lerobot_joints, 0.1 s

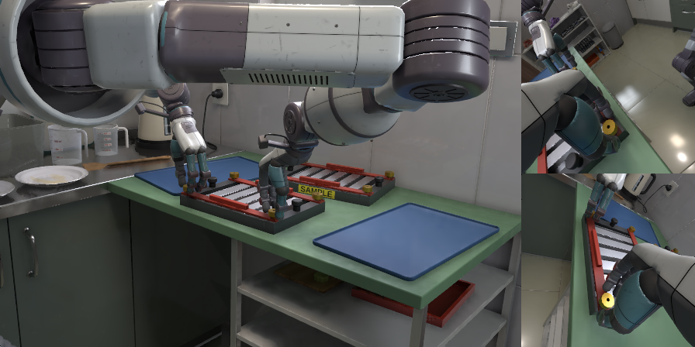R joints 122 59 -118 125 76 -33 3, 566 -127 59, 0 -1 -100, 41 91 -1, 35, tips 21 30 153, 30 86 155, 6 86 154. L joints 121 60 -115 119 113 -44 -56, 538 158 59, -1 1 -100, 14 99 1, 35, tips 22 -30 153, 30 -86 154, 6 -86 154. Torso joints 436. Base. Camera -315 -945 477, 69 67 -27, 71 -71 2
{"right_j1.pos": 122.5, "right_j2.pos": 58.9, "right_j3.pos": -117.9, "right_j4.pos": 124.7, "right_j5.pos": 76.4, "right_j6.pos": -32.6, "right_j7.pos": 2.6, "right_grip.pos": 29, "right_thumb_x.pos": 21.1, "right_thumb_y.pos": 30.3, "right_thumb_z.pos": 153.0, "right_index_x.pos": 30.3, "right_index_y.pos": 85.7, "right_index_z.pos": 155.0, "right_middle_x.pos": 5.6, "right_middle_y.pos": 85.8, "right_middle_z.pos": 154.3, "left_j1.pos": 121.3, "left_j2.pos": 59.6, "left_j3.pos": -115.4, "left_j4.pos": 118.8, "left_j5.pos": 112.8, "left_j6.pos": -44.4, "left_j7.pos": -56.0, "left_grip.pos": 30, "left_thumb_x.pos": 21.8, "left_thumb_y.pos": -30.2, "left_thumb_z.pos": 153.3, "left_index_x.pos": 30.1, "left_index_y.pos": -85.9, "left_index_z.pos": 154.4, "left_middle_x.pos": 5.9, "left_middle_y.pos": -85.9, "left_middle_z.pos": 154.1, "t1.pos": 435.7, "forward.pos": 0.0, "left.pos": 0.0, "turn_left.pos": 0.0}

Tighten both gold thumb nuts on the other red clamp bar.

{"right_j1.pos": 122.2, "right_j2.pos": 57.6, "right_j3.pos": -116.8, "right_j4.pos": 120.4, "right_j5.pos": 96.8, "right_j6.pos": -34.2, "right_j7.pos": -26.2, "right_grip.pos": 30, "right_thumb_x.pos": 21.3, "right_thumb_y.pos": 29.6, "right_thumb_z.pos": 153.0, "right_index_x.pos": 30.3, "right_index_y.pos": 85.7, "right_index_z.pos": 155.0, "right_middle_x.pos": 5.6, "right_middle_y.pos": 86.2, "right_middle_z.pos": 153.9, "left_j1.pos": 124.8, "left_j2.pos": 61.9, "left_j3.pos": -120.2, "left_j4.pos": 122.9, "left_j5.pos": 102.6, "left_j6.pos": -35.7, "left_j7.pos": -37.1, "left_grip.pos": 30, "left_thumb_x.pos": 22.0, "left_thumb_y.pos": -29.5, "left_thumb_z.pos": 153.3, "left_index_x.pos": 30.1, "left_index_y.pos": -86.1, "left_index_z.pos": 154.4, "left_middle_x.pos": 6.0, "left_middle_y.pos": -86.5, "left_middle_z.pos": 154.0, "t1.pos": 435.0, "forward.pos": -0.1, "left.pos": 0.0, "turn_left.pos": 0.0}
